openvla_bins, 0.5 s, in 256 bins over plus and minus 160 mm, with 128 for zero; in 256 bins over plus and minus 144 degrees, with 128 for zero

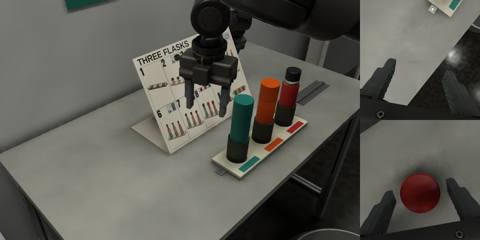R 186 -246 1429, -16 59 79, 89 -26 37, 72. L 58 -30 756, 0 81 59, 90 25 -35, 67. Base. Camera 687, 0 -81 -58

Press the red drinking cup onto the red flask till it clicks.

128 137 134 128 128 128 167 128 128 128 128 128 128 154 128 128 128
